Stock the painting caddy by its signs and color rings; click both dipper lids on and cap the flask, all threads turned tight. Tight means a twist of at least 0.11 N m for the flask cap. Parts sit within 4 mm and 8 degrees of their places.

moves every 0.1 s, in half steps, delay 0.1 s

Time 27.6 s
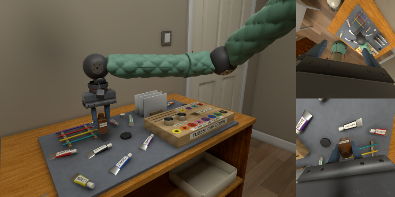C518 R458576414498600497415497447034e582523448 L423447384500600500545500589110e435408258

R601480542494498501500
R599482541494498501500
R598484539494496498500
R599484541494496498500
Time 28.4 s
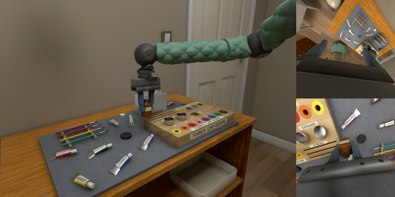C518 R500570432497599489417492445034e626507463 L423447384500600500545500589110e435409258

R599484541494498501500
R599484541496498499500
R598486542496498499500
R599488541494496501500
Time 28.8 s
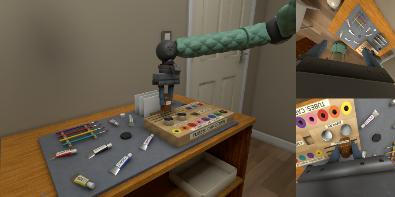C518 R520567441497599485418489444034e646492467 L423447384500600500545500589110e435409258

R602490543494498501500
R601494542494498501500
R593502539496498499500
R581510535496498499500
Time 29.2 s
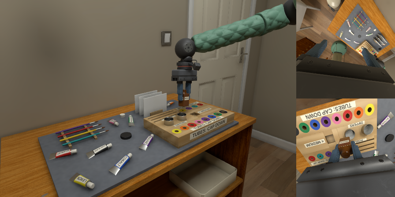C518 R541567450497598481419487443034e662471468 L423447384500600500545500589110e435409258

R559522524
R539532514497498500500
R521534505
R507526500500500500500
